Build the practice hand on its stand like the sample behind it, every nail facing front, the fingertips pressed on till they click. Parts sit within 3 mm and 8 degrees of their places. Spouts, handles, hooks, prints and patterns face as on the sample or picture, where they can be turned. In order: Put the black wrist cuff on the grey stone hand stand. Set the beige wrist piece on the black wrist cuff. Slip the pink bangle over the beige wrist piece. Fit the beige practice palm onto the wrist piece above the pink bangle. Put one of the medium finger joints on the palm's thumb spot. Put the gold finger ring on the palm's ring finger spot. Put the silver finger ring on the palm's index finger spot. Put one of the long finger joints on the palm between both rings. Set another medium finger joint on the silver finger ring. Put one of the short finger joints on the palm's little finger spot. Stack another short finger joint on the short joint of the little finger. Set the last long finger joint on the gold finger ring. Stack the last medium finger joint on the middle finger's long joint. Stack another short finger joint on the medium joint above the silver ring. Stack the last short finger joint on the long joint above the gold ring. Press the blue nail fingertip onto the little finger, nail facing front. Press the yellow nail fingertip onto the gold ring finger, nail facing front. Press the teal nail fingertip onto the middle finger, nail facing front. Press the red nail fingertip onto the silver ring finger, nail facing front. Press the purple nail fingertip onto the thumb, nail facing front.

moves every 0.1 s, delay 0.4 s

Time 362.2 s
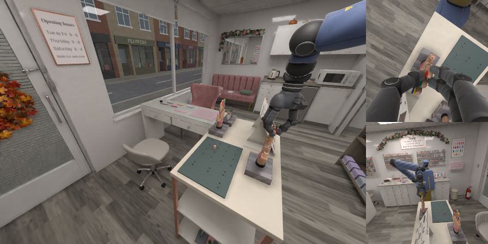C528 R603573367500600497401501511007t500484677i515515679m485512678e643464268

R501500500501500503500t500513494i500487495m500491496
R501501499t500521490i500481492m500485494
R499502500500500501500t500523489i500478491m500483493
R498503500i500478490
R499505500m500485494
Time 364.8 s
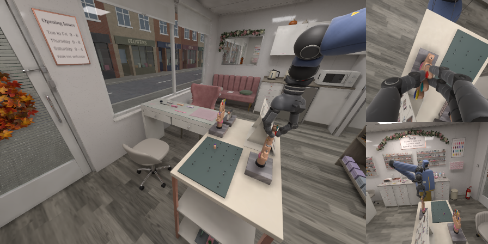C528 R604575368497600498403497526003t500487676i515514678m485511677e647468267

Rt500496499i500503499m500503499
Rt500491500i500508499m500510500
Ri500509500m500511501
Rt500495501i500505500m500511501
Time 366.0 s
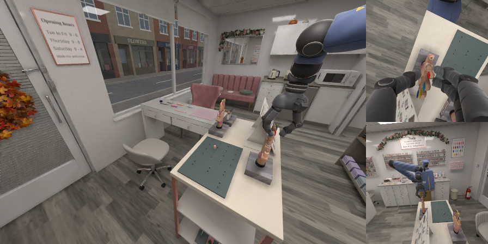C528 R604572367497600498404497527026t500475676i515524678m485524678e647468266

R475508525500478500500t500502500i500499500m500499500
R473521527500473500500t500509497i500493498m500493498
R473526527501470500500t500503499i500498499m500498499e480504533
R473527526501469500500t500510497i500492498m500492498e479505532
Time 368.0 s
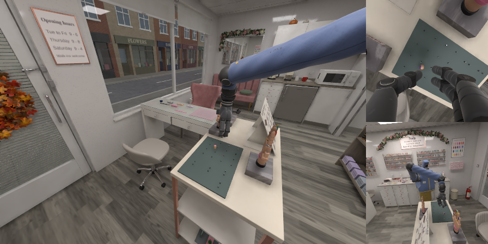C528 R558608415500600499499499400021t500478677i515521678m485521678e605483320

R498513500
R498506499
R499501499
hold
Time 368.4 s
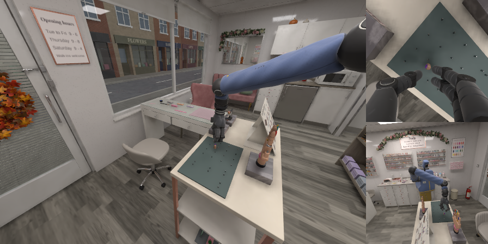C528 R555621419500600499510499400021t500478677i515521678m485521678e604492326

hold
R500511499
R501522499
R501526500
R500520500t500504500i500496500m500495500
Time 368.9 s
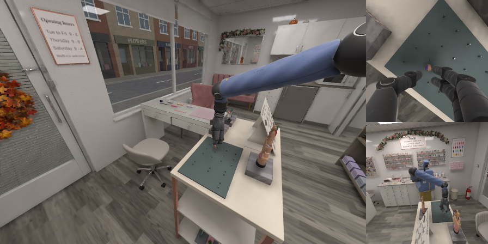C528 R555623419500600500510500400021t500478677i515521678m485521678e604495327

R498512499t500505500i500495500
R498505499t500505500m500494500
Rt500505500i500495500m500494500
R499500499t500505500i500495500m500494500
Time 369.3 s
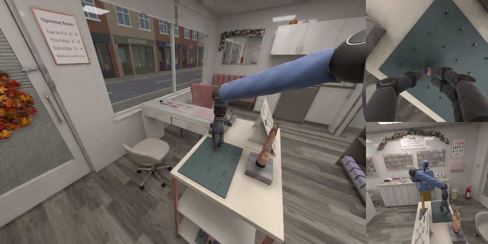C528 R555631419500600500509500400021t500478677i515521678m485521678e605499329

Rt500500499i500499500m500499500
Rt500503498i500498499m500498498
Ri500499499
Rm500498499
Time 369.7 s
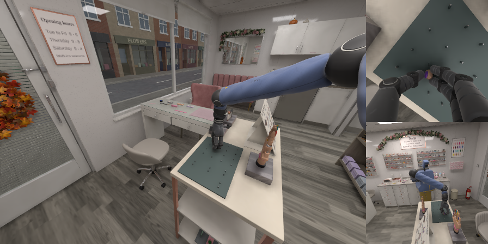C528 R555634419500600500509500400010t500483677i515516678m485515679e605502330

R499497500
R499490499
R500481498
R505471491501504500500
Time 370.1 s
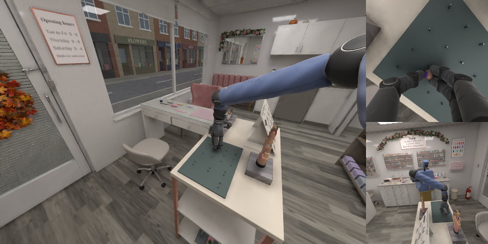C528 R555635419500600500509500400008t500483676i515515678m485514678e606502330

R512465482500509500500e516480482
R518459475500518500500e524479476
R521457470499526500500e529482474
R522456468499531500500e532484471
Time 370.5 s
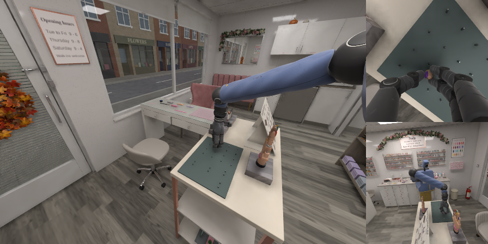C528 R556630418500600500509500400008t500484676i515515678m485514678e606500329

R522456468499532500500e530484470
R522457468499532500500e528485470
R522456468499532500500
R522456468499532500500
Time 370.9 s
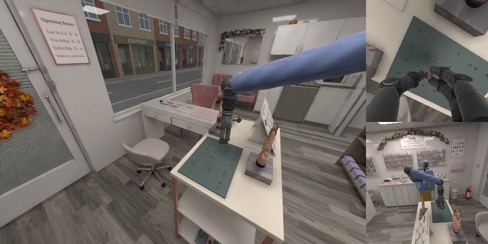C528 R563613408500600501480501402008t500484676i515515678m485514678e616491319

R523456468498532500500e521484467
R523456468498532500500e511473464
R522456468498532500500e508470461
R521455468499531499500e504468459
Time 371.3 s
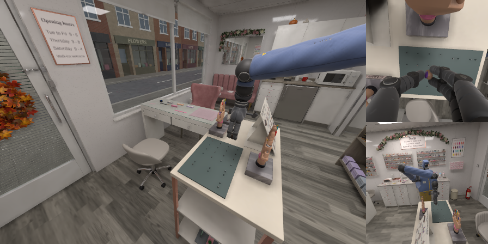C528 R573596395500600501438501421008t500484676i515515678m485514678e629483305

R522456468499531499500e506474460
R522456468499531500500e504475459
R523458469499531500500e502476458
R522463469499529500500e504482463
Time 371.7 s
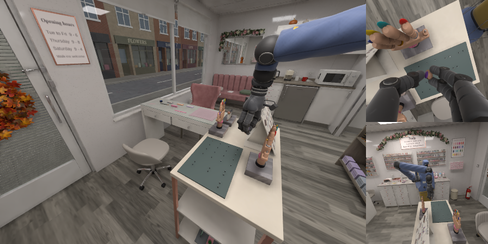C528 R584576380500600501408500462008t500484676i515515678m485514678e637470284

R519473472499524500500e505487468
R515496479499514500500e508497481
R510518486i500497499e513508493
R504541493e518519506
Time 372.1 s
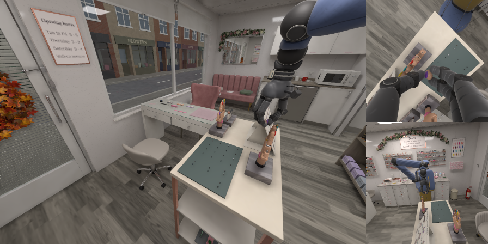C528 R593560369500600501400500499008t500484676i515515678m485514678e638462270

R500551498e518523514
R498551499e516524516
R498543498e514522514
R498531498e511517510
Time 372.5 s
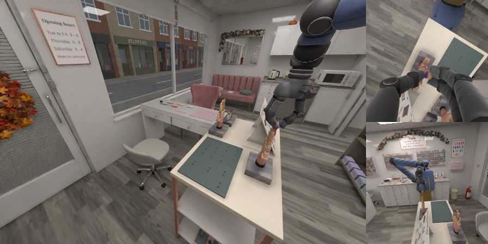C528 R599565361500600500401500517008t500484676i515515678m485514678e644462261

R498520498
R499510499
R499504499
R499501500
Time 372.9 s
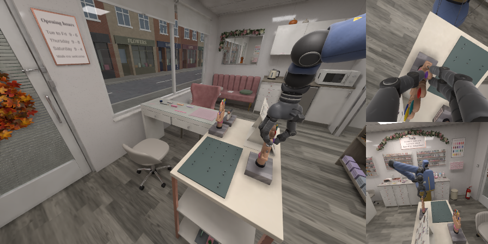C528 R599583361500600499401500516008t500484676i515515678m485514678e648468265

hold
R499500499
hold
hold
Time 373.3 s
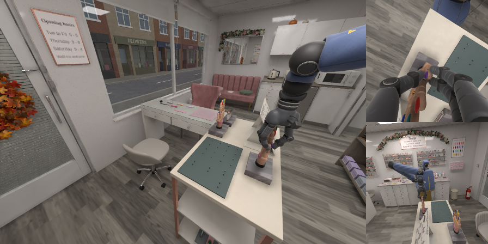C528 R599587361500600500401500516008t500484676i515515678m485514678e650472267

hold
R498499499
R499501499500501501500
R499503498
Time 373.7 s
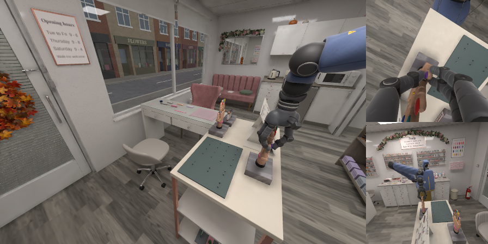C528 R599588361500600500401500516008t500484676i515515678m485514678e651472267

R499504499
R498503499
R498503500
R499502499
hold
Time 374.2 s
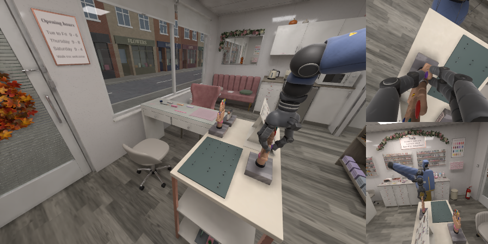C528 R599589360499600500401499517008t500484676i515515678m485514678e652473267

R499499499
hold
hold
R498500498501500501500t500507498i500493498m500494498
